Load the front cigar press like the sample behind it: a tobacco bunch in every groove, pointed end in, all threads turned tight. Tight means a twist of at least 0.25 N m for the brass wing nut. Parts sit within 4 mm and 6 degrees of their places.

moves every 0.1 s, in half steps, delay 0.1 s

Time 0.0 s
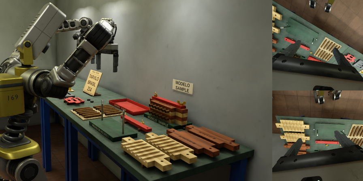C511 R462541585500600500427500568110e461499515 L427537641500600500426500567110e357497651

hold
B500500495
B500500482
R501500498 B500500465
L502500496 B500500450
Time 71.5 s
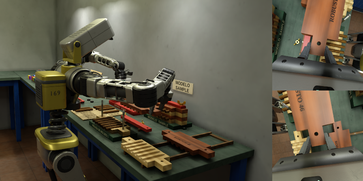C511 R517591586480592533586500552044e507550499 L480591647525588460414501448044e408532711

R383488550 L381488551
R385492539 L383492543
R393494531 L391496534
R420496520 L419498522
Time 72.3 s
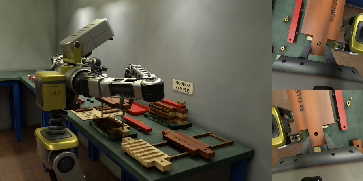C511 R485589597480592533586500552044e514548510 L448589658525588459415500448044e369544711

L500500503
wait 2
R502506501 L500508503
R502516501 L500516503
R503522500500500500500 L500524503
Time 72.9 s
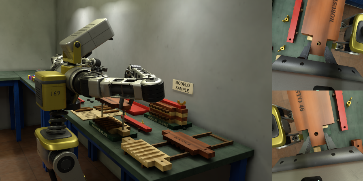C511 R485592597480592533585500552044e514548510 L448591658525588459415500448044e369545711

R501526498 L502528501
R501528498 L500530500
R503528500 L500528500
R502526501 L499526502
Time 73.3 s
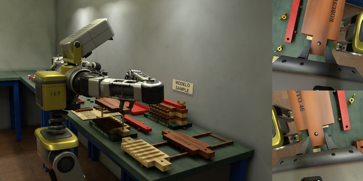C511 R485597597480592533585500552044e514551509 L448597658525588459415500448044e369546712

R500522500 L499522502502500501500
R501512498 L499514502
R501502498
hold
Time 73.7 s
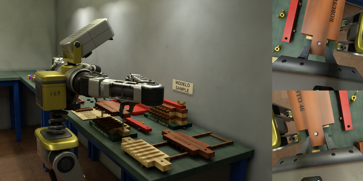C511 R485600597480592533586500552044e514552509 L448600658525588459415500448044e369547712

hold
R500510500 L499512502e502494501
R500526500 L499528502
R501546498 L499546502
R501560498e498518496 L499560502
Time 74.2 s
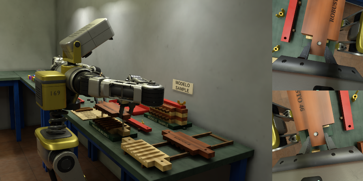C511 R485605597480592533586500552044e514555509 L448605658525588459415500448044e370547712

R500558500 L499558502
R500546500 L499548502
R501532498 L499534502
R501522498 L499522502
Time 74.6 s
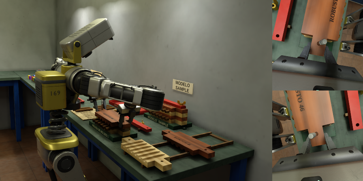C511 R485617597480592533585500552044e514558510 L448616658525588459415500448044e372549713

R501510498 L499512502
hold
hold
hold
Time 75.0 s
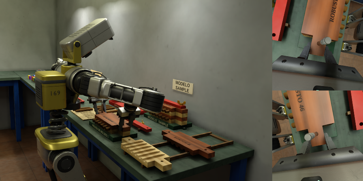C511 R485619597480592533585500552044e514559510 L448619658525588459415500448044e373550713

R500500500500500500520 L499500502502500501520
hold
hold
hold
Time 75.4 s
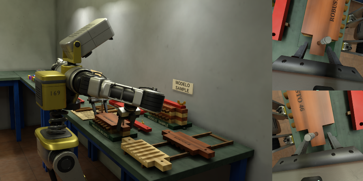C511 R485619597480592533585500552064e514559510 L447619658525588460415500448064e373550713

R500490500 L501490498
R500476500 L501474498
R502468497 L505464496
R503472492 L510464490
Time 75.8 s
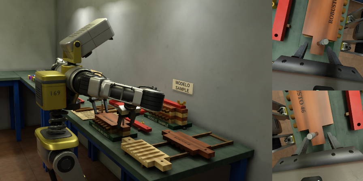C511 R485615597480592533586500552064e514558509 L448614658525588460415500448064e373549713

R513480475 L528470471e550474508
R527490448 L552474443502500501500
R542498419 L570478420503500502504
R551502399 L581480405503500502500
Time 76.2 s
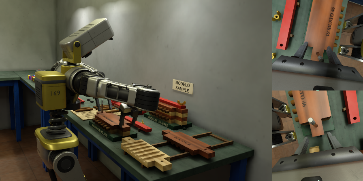C511 R491612586480592533585500552064e504555496 L458608647524589461415500448065e393541714

R557504391500500500504 L582482396503500502500e672458463
R556506388 L580486392e659462443
R556508385 L572488389502500501500
R557506386500498500500 L563490385502500501500
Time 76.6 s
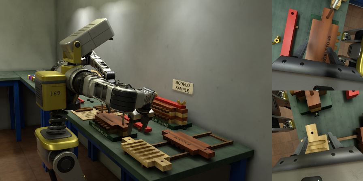C511 R503613561480592533586500551068e482551479 L475605623522590463414499448068e429534702

R557506386e436496470 L555492380503500500500
R557508386 L547494377503500500500
R556508388 L539500374502500501500
R556508388 L533508372503500502500e576502380
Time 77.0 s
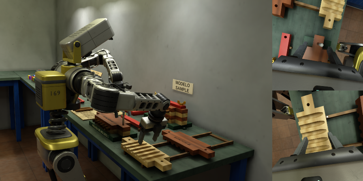C511 R517615532479592534585500552068e470550474 L486604592520592466414499448068e452532680

R555508392 L530522380e563510378
R551508399 L525542393
R542506419 L519552423500500500500
R529504445 L512548462
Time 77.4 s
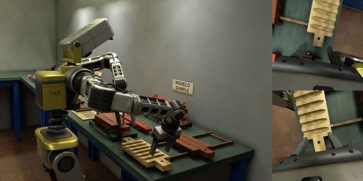C511 R526616513479592534585500552068e470549474 L490612572519592467414499449068e463537656

R517502468 L507534490
hold
hold
L499500502
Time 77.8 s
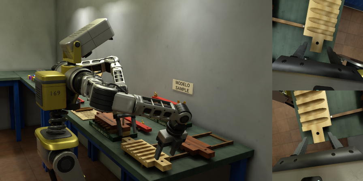C511 R528616509479592533585500552068e471549475 L491616571519592467414499449068e463540654

R500500500
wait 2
R500520500 L502520501
R500540500 L502540501
R501548498 L501548498e505536496
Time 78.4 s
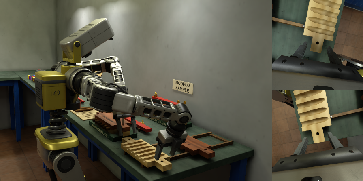C511 R528619509479592533585500552068e472549475 L491619571519592467414499449068e464542654

R501544498 L501544498e504548501
R500526500 L500528500e503534500
R500508500500500500462e498508499 L500508500500500500462e501510498
hold
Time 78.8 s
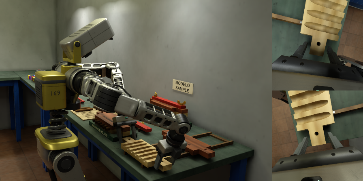C511 R528627509479592533585500552068e474550476 L491627571519592467414499448068e465549654

hold
hold
R500496500 L499496502
R500482500 L499482502
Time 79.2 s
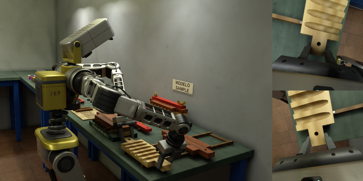C511 R528627509479592533585500552044e474551475 L491627571519592467414499448044e464548654

R498460503 L498460503
R487428515 L487428515
R473404532 L473404532500500500500
R455400551 L453400553
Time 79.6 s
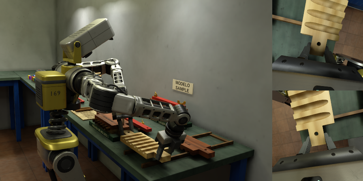C511 R525612513479592533585500552044e469549474 L488612574520592467414500448044e462540659

R439408567 L440408568
R431418579e469504493 L431418579
R427428583e481510496 L428428586
R429436592 L429436592
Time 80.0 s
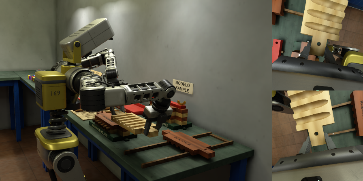C511 R509592532480592533586500552044e462550472 L472592594520592467414500448044e451527678

R431444598 L430444597
R436452606 L436452606
R442460611 L441460613e371508598
R449472618 L449472618e355522589
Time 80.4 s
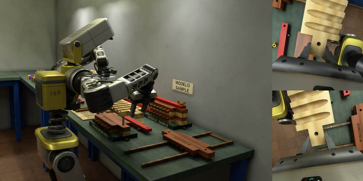C511 R497583553480592533586500551044e472550475 L460583614520592467414500448044e427526701

R458482624 L455482624
R464490629503498500500 L464492629
R470500630 L469504629
R473516623e617504623 L473518623
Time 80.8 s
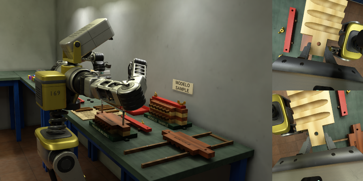C511 R488582584480592533586500551044e502550493 L451582645520592466414500449044e393538714

R478530609e587504617 L476530608
R484534572 L482536571
R493532534 L492534533
R498520510 L498520510
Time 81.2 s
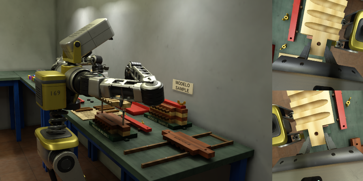C511 R485588597480592533586500552044e515552510 L448588658520592466414500448044e375546713

L499506504
hold
hold
hold
R503506500 L500506500
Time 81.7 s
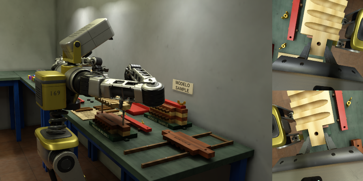C511 R485589597480592533586500552044e515552511 L448589658520592466414500448044e375546713

R503516500 L499516502
R503522500 L499522502
R501526498 L499526502
R501528498 L499528502
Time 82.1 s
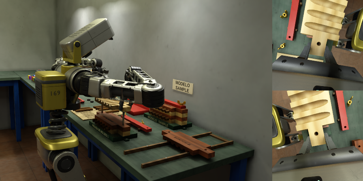C511 R485593597480592533585500552044e514554510 L448593658520592466414500448044e374548713

R503528500 L499528502
R503526500 L499526502
R501522498 L499522502
R501514498 L499514502
